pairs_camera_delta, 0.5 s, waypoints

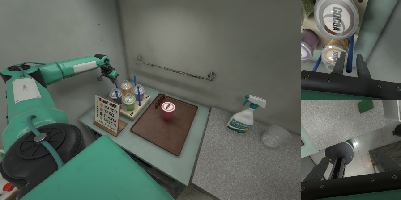R 516 144 199, 0 74 67, 77 43 -48, 110. L -263 -131 905, 16 52 84, -87 -33 37, 26. Base. Head 40 42. Camera 691, 0 -74 -67

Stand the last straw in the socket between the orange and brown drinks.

R: position x=+1 y=+0 z=+0 rotation rx=+0.0 ry=+0.0 rz=+0.1 | L: position x=-10 y=-31 z=-55 rotation rx=-0.1 ry=+0.2 rz=+0.2 grip=+40 | base forward=+0 left=+0 turn_left=+0.0
